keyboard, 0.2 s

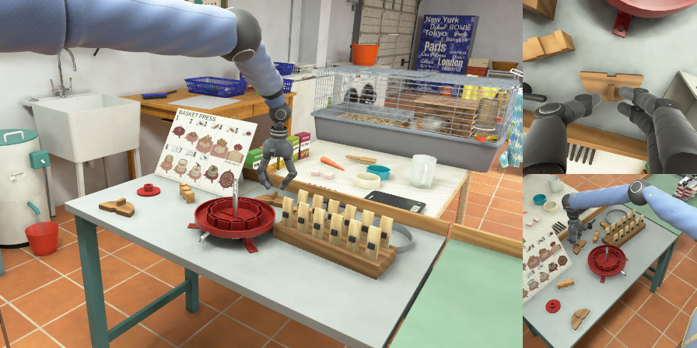R 73 541 1383, 0 100 0, -94 0 34, 28, tips 0 -26 175, 15 24 177, -15 24 177. Base. Camera 1415, 1 34 94, 100 -4 0

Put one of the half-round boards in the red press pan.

> f7 z8
